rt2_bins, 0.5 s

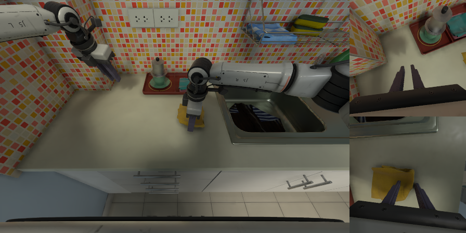R 482 -74 15, 3 -1 -100, -98 19 -3, 51. L 654 278 135, 33 -9 -94, -25 -97 1, 22. Base. Head 0 50. Camera 146 0 469, 64 0 -77, 0 -100 0

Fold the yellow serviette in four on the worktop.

0 133 127 128 128 128 128 181 128 128 128 128 128 128 212 128 128 128 128 128
